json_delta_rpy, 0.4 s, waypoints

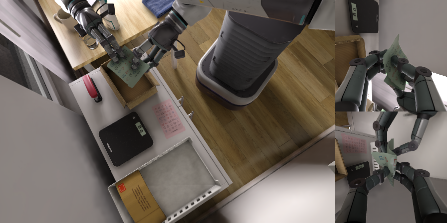R 676 -240 269, 20 91 -36, 8 35 93, 1, tips 0 -11 145, 12 7 146, -12 7 147. L 660 -185 247, 85 -24 -47, 45 -13 88, 0, tips 0 8 144, 12 -10 145, -12 -9 145. Camera 808 77 731, -19 -21 -96, -62 79 -5

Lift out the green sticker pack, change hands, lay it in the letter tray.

{"right": {"position": {"x": -0.3, "y": -0.2, "z": 0.3}, "grip": 0.22, "thumb": {"thumb_x": 0.0, "thumb_y": -15.9, "thumb_z": 0.2}, "index": {"index_x": 0.0, "index_y": 17.5, "index_z": -0.1}, "middle": {"middle_x": 0.0, "middle_y": 17.4, "middle_z": -0.2}}, "left": {"position": {"x": -0.1, "y": 0.0, "z": 0.0}, "thumb": {"thumb_x": 0.0, "thumb_y": -2.9, "thumb_z": -1.1}, "index": {"index_x": 0.0, "index_y": 2.0, "index_z": -0.9}, "middle": {"middle_x": 0.0, "middle_y": 1.1, "middle_z": -0.7}}}
